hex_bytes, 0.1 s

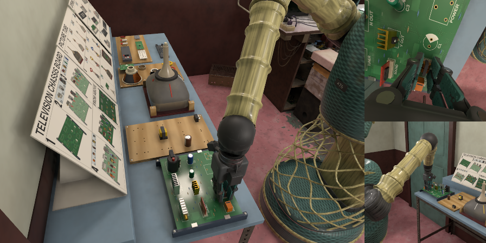R 130 618 410, 0 100 -1, 97 1 25, 18. Camera 658, 1 65 76, 100 -2 0

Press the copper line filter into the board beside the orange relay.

8047FE8078008007FFBD6
